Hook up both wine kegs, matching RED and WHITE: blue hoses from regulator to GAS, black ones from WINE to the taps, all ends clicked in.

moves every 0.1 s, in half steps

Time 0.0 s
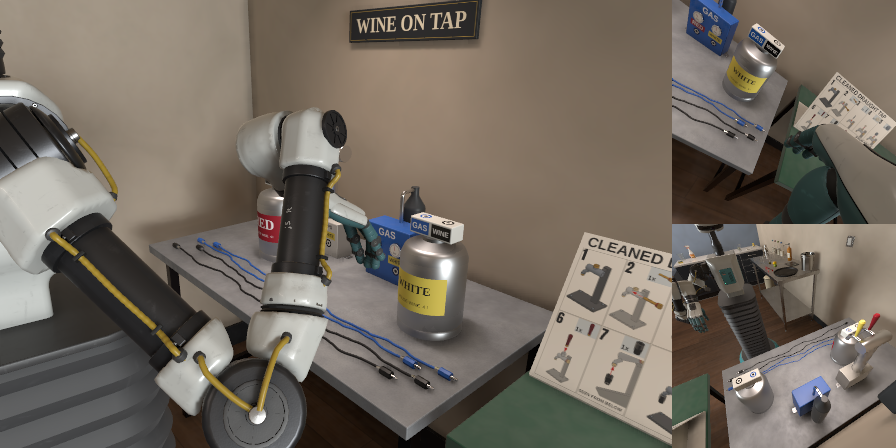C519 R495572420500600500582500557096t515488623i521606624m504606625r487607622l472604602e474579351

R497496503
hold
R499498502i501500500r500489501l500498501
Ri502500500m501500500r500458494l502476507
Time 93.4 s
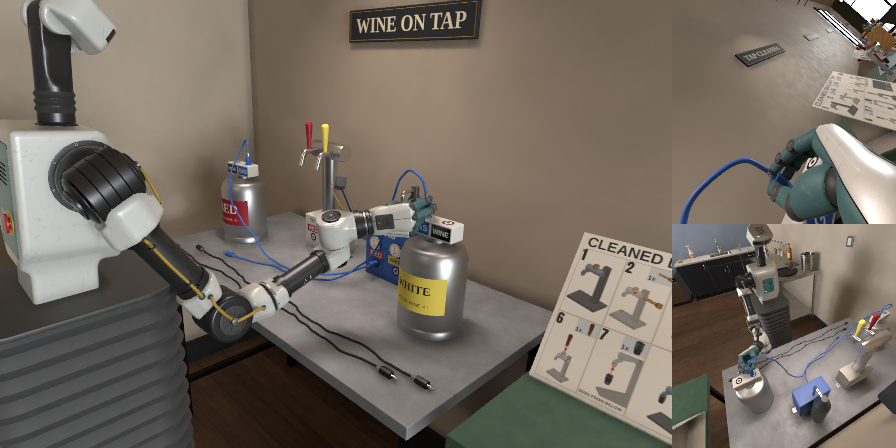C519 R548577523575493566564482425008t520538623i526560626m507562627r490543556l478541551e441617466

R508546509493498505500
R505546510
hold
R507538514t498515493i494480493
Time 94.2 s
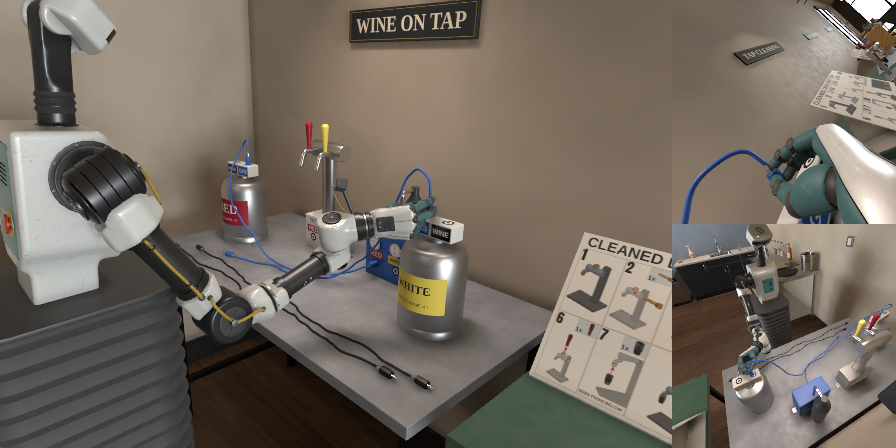C519 R549578522575494566564483425004t520545621i529565627m506562626r490543556l478541551e441618466

R501516508505498512500
R501514508504498511500
R500508506504500508500
R497490500t500509496i497490496m500496498l500500501
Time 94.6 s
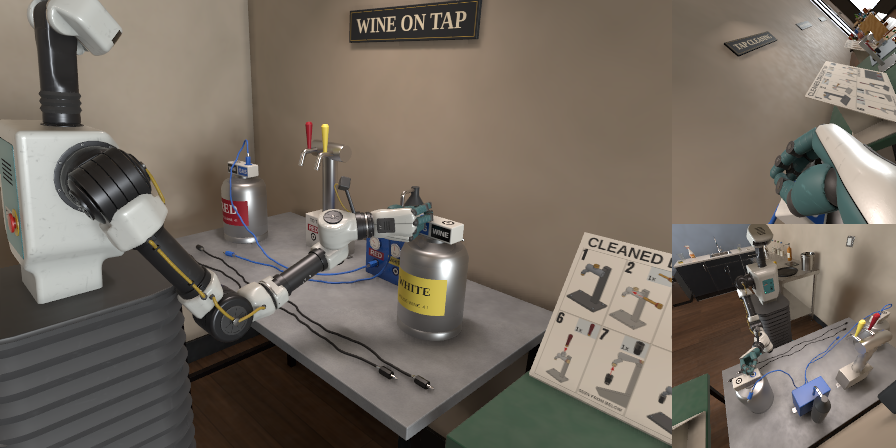C519 R549580524575497566566489425000t517549619i524555625m505550622r490543556l478541551e440618468

Rt501510496i497490496m500496498
Rt498491505i500497501m501502504r500497510l501498509
Rt498492505i500497501
Rt498494504i500495500m501500503
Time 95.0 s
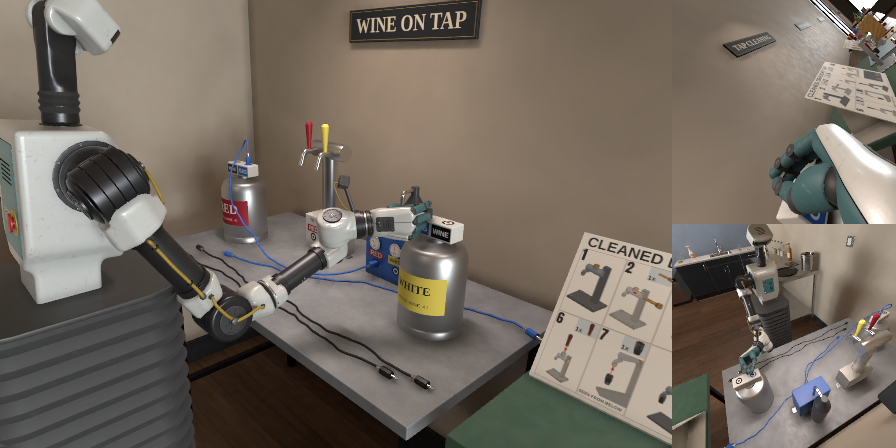C519 R549579523575496566565490425000t517545623i524554626m506551625r490540564l479539558e440618468

Rt499500500i499495498m500499499r500500502l500500501
Ri499496499m500497499r500500498l500500498
Rt500503499i499496499r500500497
Rr500500497l500500497
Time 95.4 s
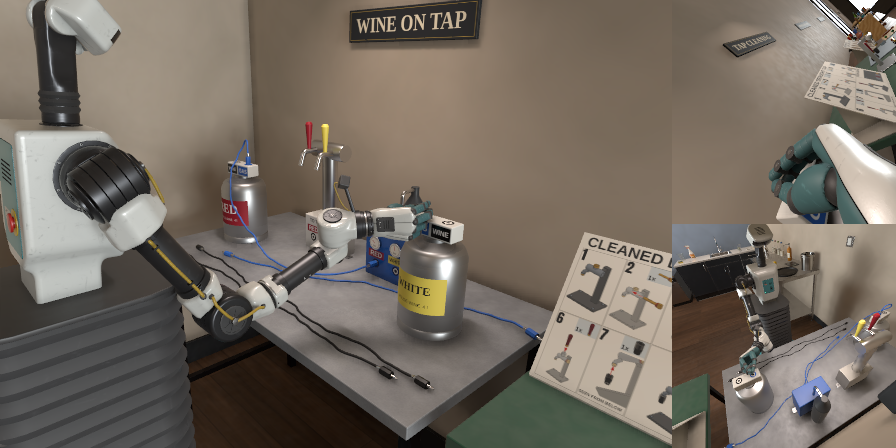C519 R549579523575496566565490425000t516542624i524551626m506550625r490540564l479539558e440618468

R491492495i499497499m500499499
R474480481t499496500i500504500m500505500r499500500l501500500
R458470467497496503500t499487500i501512500m500514500r500500502l500500502
R447466458491484508500t499482500i500517500m500518500
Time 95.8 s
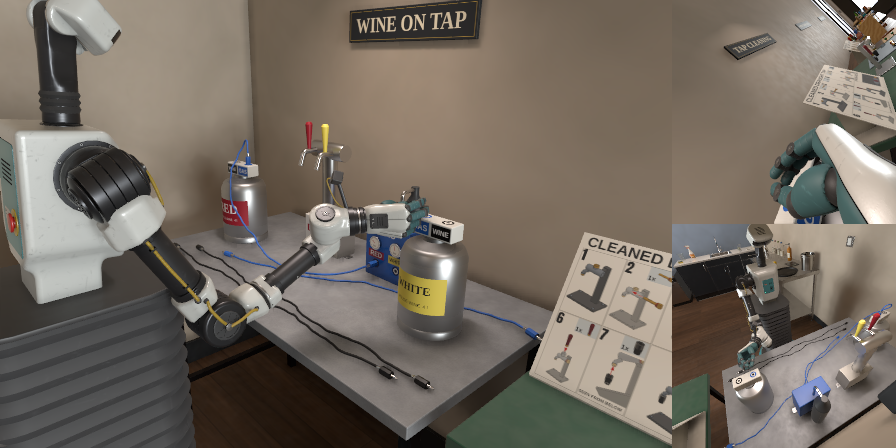C519 R543576518573499568567490427008t515535624i524558626m506559625r490540564l479539558e437620466

R444470463482470511500r500500502l500500502
R447480476477462512500r500500502
R451486490474458512500
R450490500471458512500
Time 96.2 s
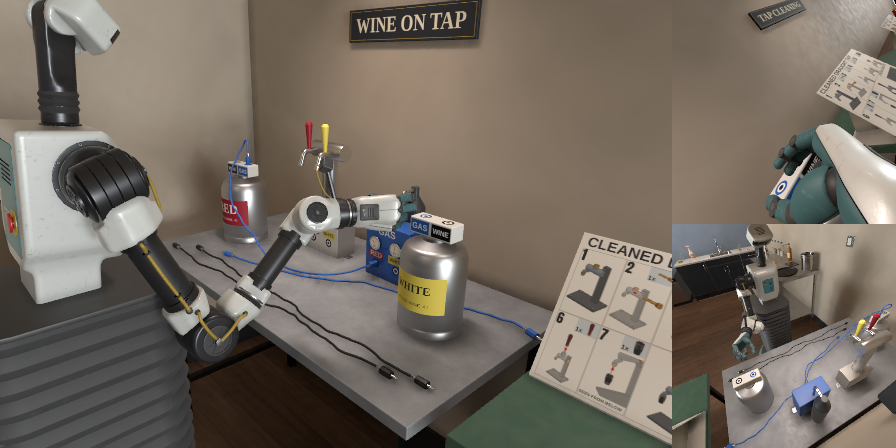C519 R532573514552517584585486450030t515524624i524569626m506569625r490540566l479539559e434623457

R447488507470456511500
R444488510468456510500
R441488510468456510500
R438488511468458510500
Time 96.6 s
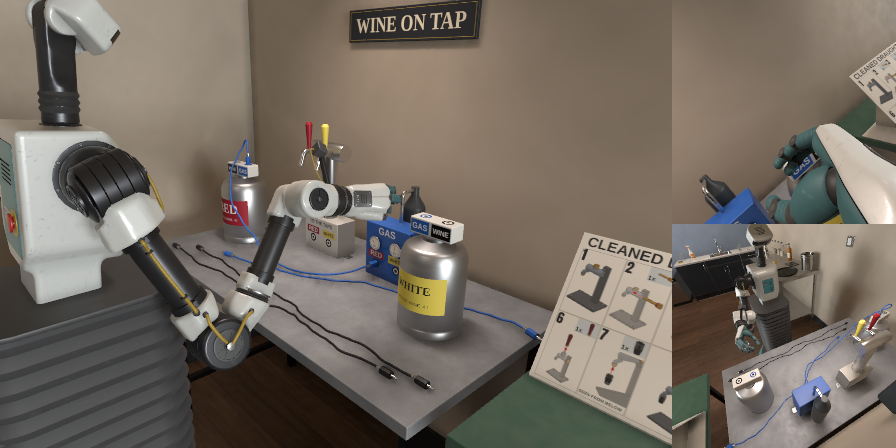C519 R520572516523539589597485482030t515524624i524569626m506569625r490540566l479539559e442621447

R438486511469458508500
R438486511469458508500
R440488509468458507500
R442490506471460507500
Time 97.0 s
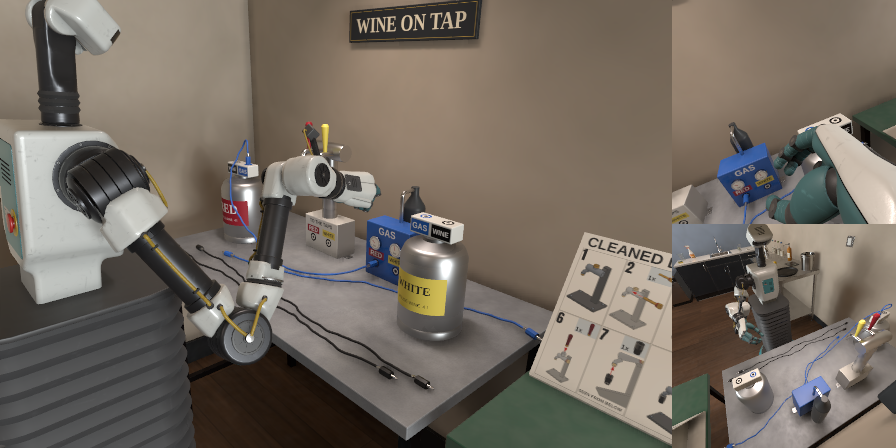C519 R508571517498557582599489511030t515524624i524569626m506569625r490540566l479539559e453614441

R446490504474464506500
R453490502478470505500
R463490503483476504500
R479494503
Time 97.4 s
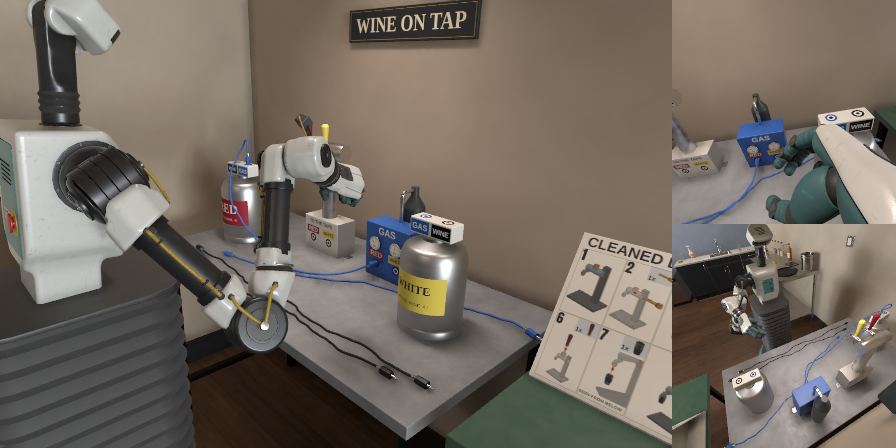C519 R497570517477569568594496535030t515524624i524569626m506569625r490540566l479539559e461608440

hold
hold
R497496500500500500500
B500497503
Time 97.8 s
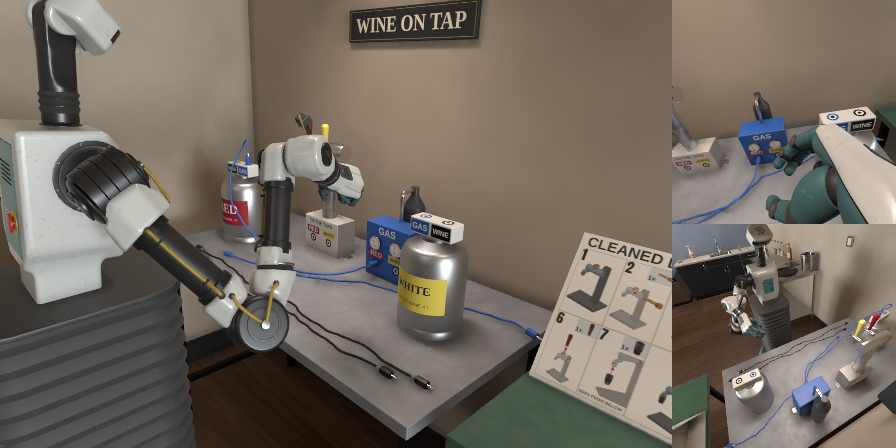C519 R497570517477570568594497535030t515524624i524569626m506569625r490540566l479539559e461608440

B501489508
B502479516
B504469523
B505461530
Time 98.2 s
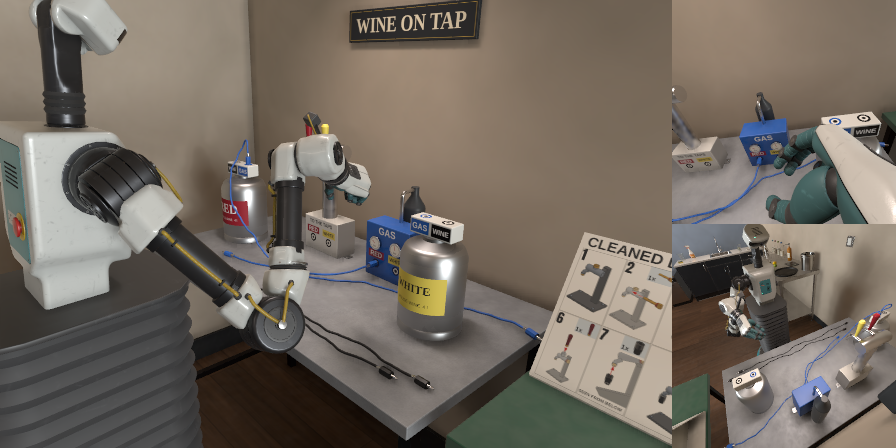C519 R501570517473570567592497540030t515524624i524569626m506569625r490540566l479539559e469607438

B505455535
B506451538
B507447540
B507445542
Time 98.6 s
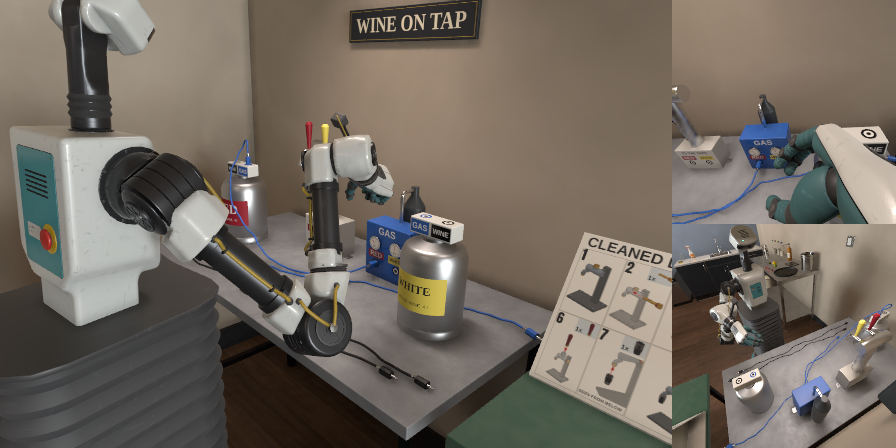C519 R512570518466570563586497551030t515524624i524569626m506569625r490540566l479539559e488607436

B507446543
B507449540
B506453536
B505459532
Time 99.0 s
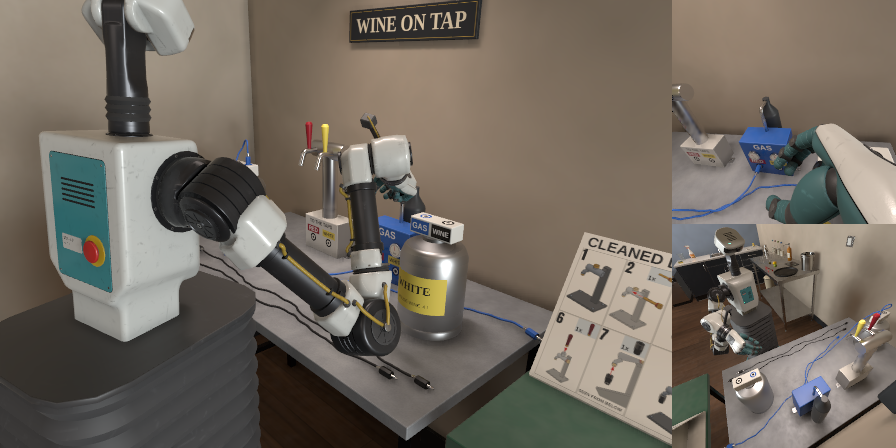C519 R523570521458569559580497560030t515524624i524569626m506569625r490540566l479539559e508608437

B504466526
B502475519
B501485512
hold
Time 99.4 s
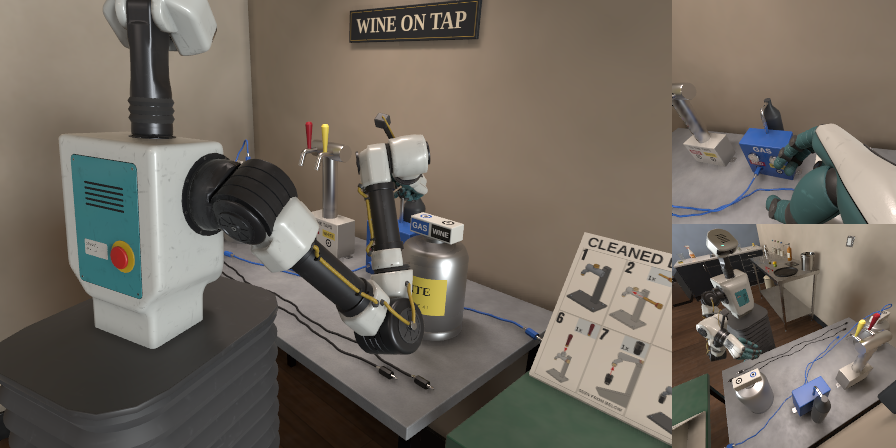C519 R527570522455569557576497564030t515524624i524569626m506569625r490540566l479539559e518608439

hold
hold
hold
hold
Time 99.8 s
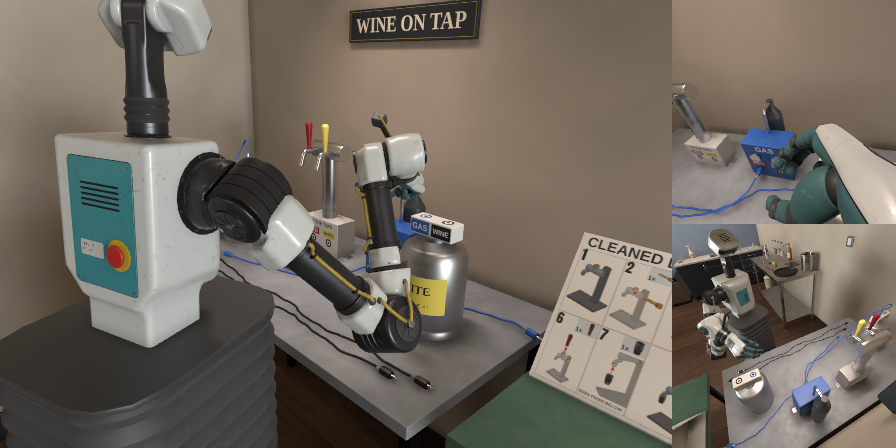C519 R526570523456570557577496564030t515524624i524569626m506569625r490540566l479539559e519608438

hold
hold
hold
R500494500498500499500
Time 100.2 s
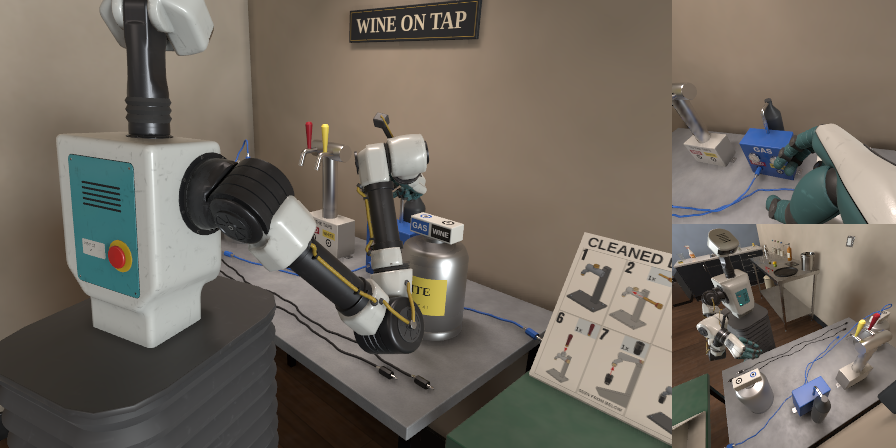C519 R527570522456570557577497564030t515524624i524569626m506569625r490540566l479539559e519607438

R529490493494500492500
R563484488489502485500
R593480480483502480500
R609484474480502480500
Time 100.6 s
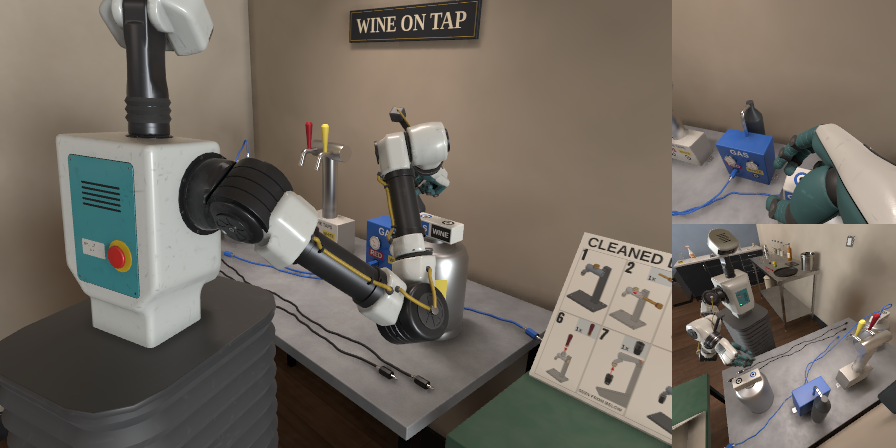C519 R542568519464579549577495564030t515524624i524569626m506569625r490540566l479539559e528599433

R615488466477502481500
R613492462477502483500
R611500455477500483500
R607512452479498485500
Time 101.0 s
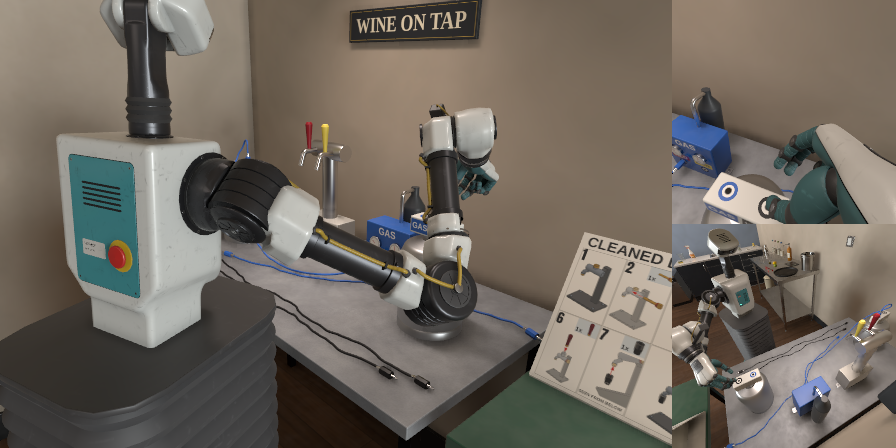C519 R567569510474590535576496565030t515524624i524569626m506569625r490540566l479539559e537587428

R595540452478496486500
R579568459475494489500
R557596470475494489500
R538610483477494491500
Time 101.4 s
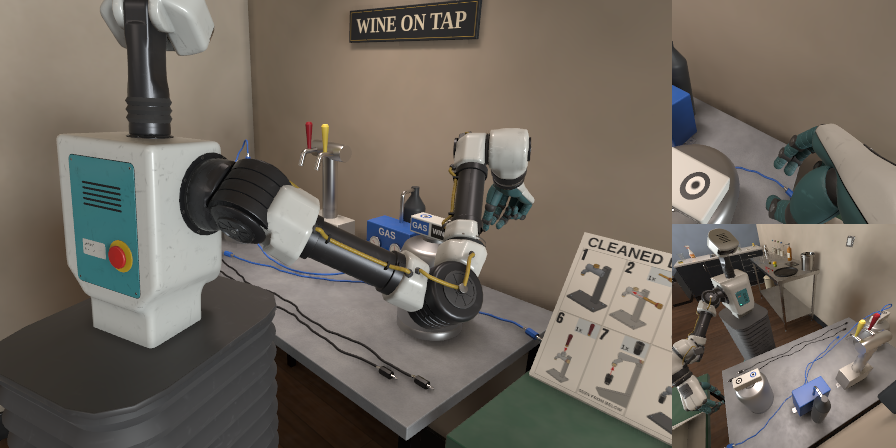C519 R584585502480596518573502568030t515524624i524569626m506569625r490540566l479539559e538586425

R537614490481496492500
R551610493487498491500
R565602492491502489500
R575600492493504489500
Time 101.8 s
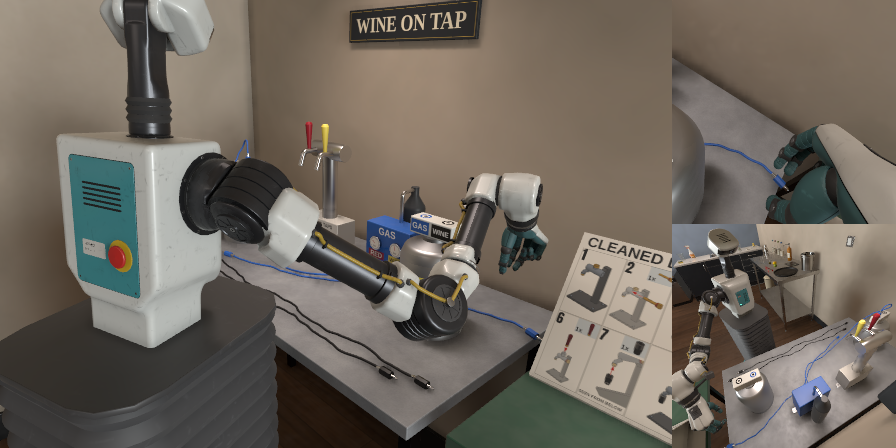C519 R596609500485599509573505568030t515524624i524569626m506569625r490540566l479539559e533593427

R575592495493504486500
R571588497495504485500
R558578499496504483500
R547568500496504483500
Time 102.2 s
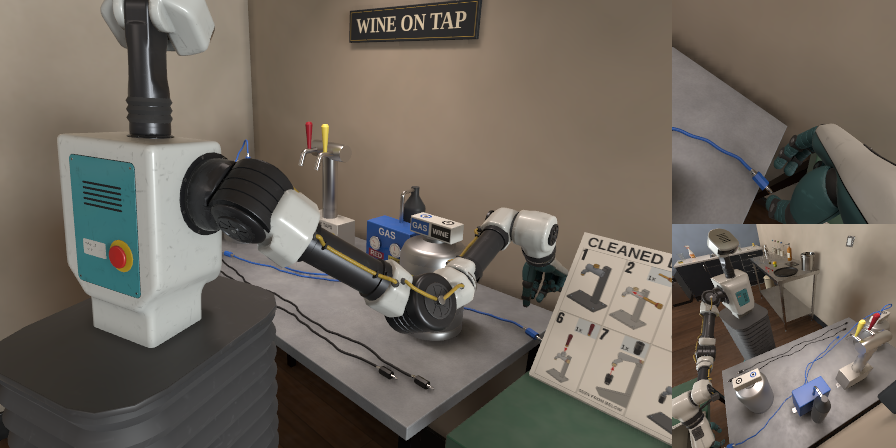C519 R611628499495600505574501567030t515524624i524569626m506569625r490540566l479539559e531595435

R536554501495504485500
R526540504498502487500
R513518503
hold
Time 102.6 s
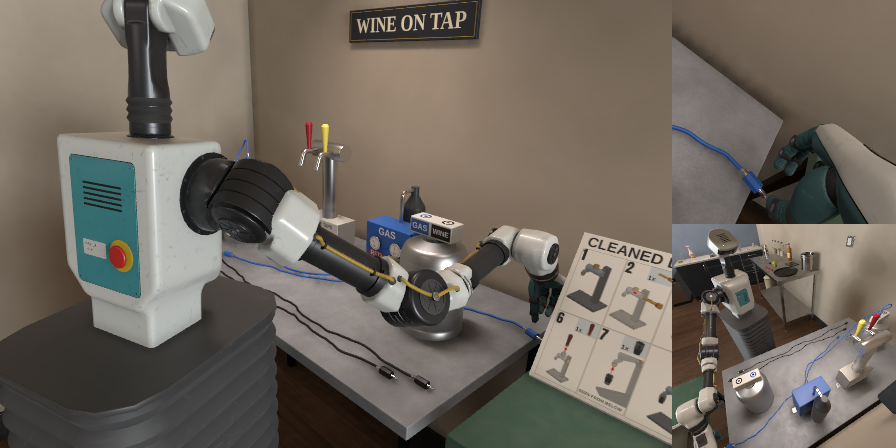C519 R616636500501600503575497566030t515524624i524569626m506569625r490540566l479539559e529595440

hold
hold
R496496499498500499500
hold
R494508508500502500500
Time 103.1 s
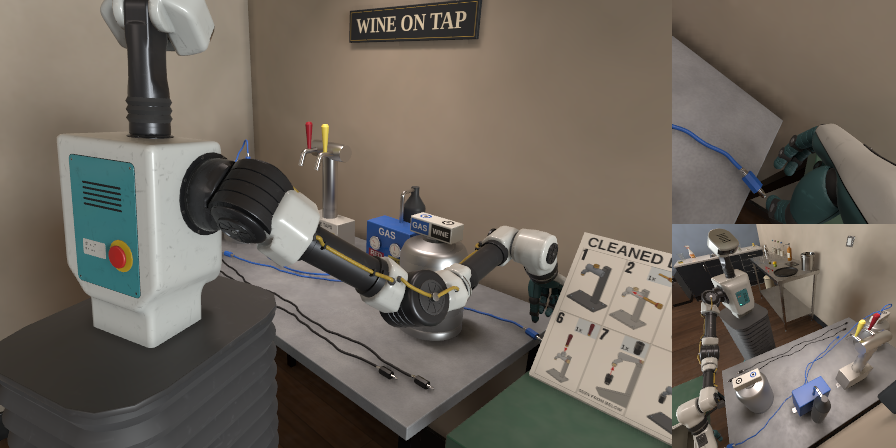C519 R616636500502600502575497566030t515524624i524569626m506569625r490540566l479539559e529596440

R490528521500506500500
R487546531500506500500
R487552528501504498500
R492546519501504498500
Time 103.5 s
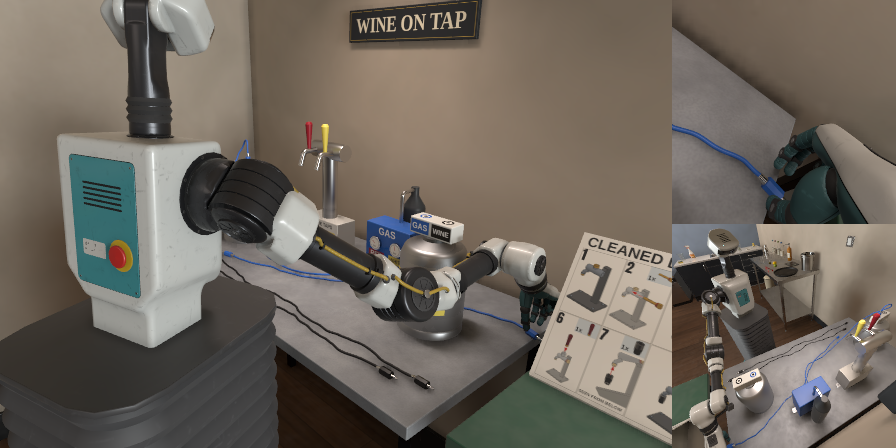C519 R614646505502600503577497563030t515524624i524569626m506569625r490540566l479539559e526597446

R495538506
R497520500
R496506499
R496500499
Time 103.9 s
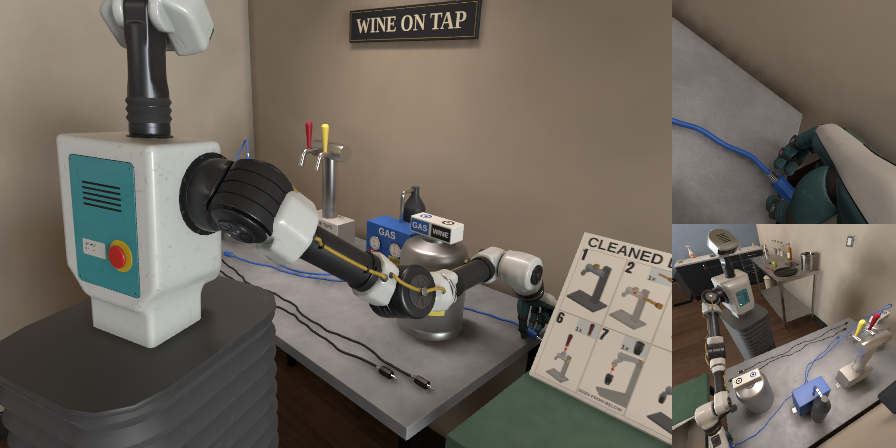C519 R614650506502600503578497562030t515524624i524569626m506569625r490540566l479539559e525596449

hold
Rt501500501
Rt501502500i500497499
Rt501508499i499494499m500497499r500500498l500500499
R497500500500502500500t501514497i499492498m500494498r500500497l501500497
R497498500t502519495i499491498m499491498r500500497
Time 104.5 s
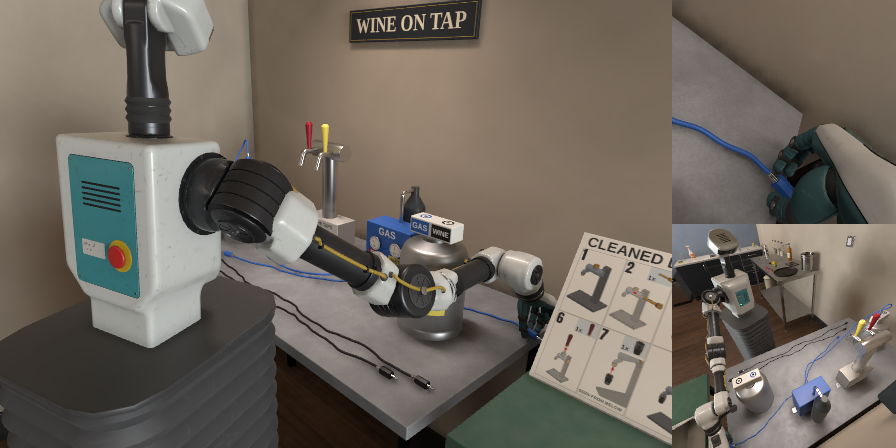C519 R614650506502600503578497562024t515527624i524565625m506568624r490540565l479539559e525596449

Rt501516495i499493498m499492498r500500497l501501497
Ri499492498m500494499r500500497l500500498
Rt501507498i499493498m500496499r500500497l500500498
R497494497t501505499i499494499m500497499r500500497l500500498
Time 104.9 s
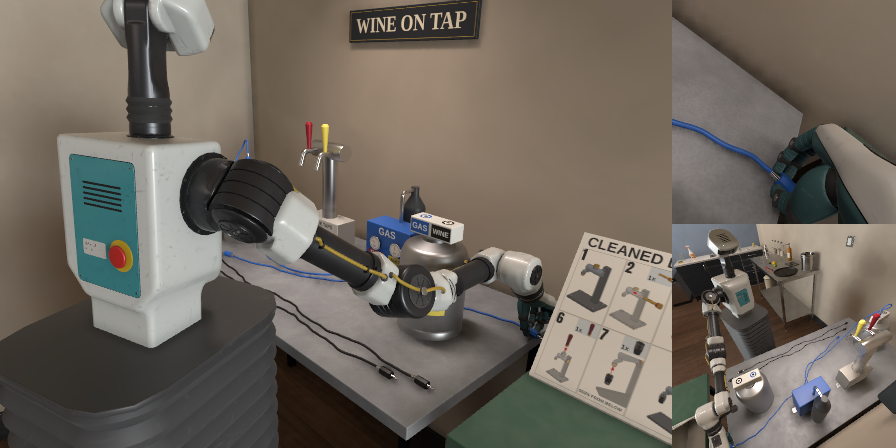C519 R614651506502600503579497562011t515536622i523561624m506562624r490540561l479540555e525596449

R497482497t501506499m500496499r500500497l500501498
R497460497t501507498l500501498
R498430496500500497500t501509498i500494499r500501498l500501498
R501404493498500496500
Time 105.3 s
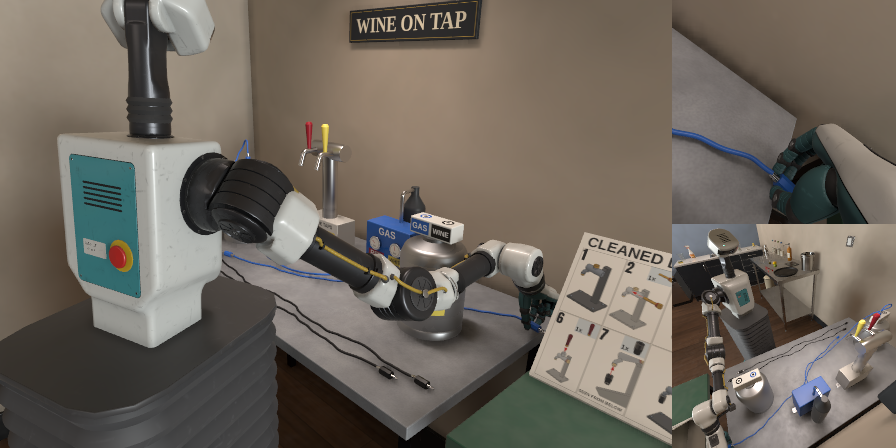C519 R614644506503600503579496562011t515535623i523560625m506561624r490540558l479541552e526597447

R503384484496502489500
R504376474494504482500t501511497i499493498m500495499r499501499l500501499
R497374466494506474500
R487374466496504468500t502513496i498493497m500494498r500501499
